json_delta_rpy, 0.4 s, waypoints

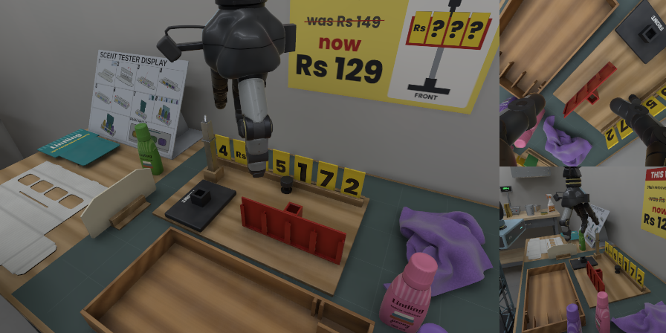R 534 -236 1133, -1 -1 -100, 61 80 -1, 83, tips 0 -60 176, 30 125 157, 0 46 178, -30 125 157. Camera 262 -505 1349, 58 58 -57, 68 -73 -5

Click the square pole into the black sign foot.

{"arm": {"position": {"x": 42.0, "y": 91.4, "z": -11.3}, "rotation": {"roll": 0.2, "pitch": -0.3, "yaw": -14.0}, "grip": 0.39, "thumb": {"thumb_x": 0.0, "thumb_y": 14.7, "thumb_z": 0.1}, "index": {"index_x": 0.0, "index_y": 0.2, "index_z": -0.1}, "middle": {"middle_x": 0.0, "middle_y": -10.8, "middle_z": 0.1}, "ring": {"ring_x": 0.0, "ring_y": 0.2, "ring_z": -0.1}}}
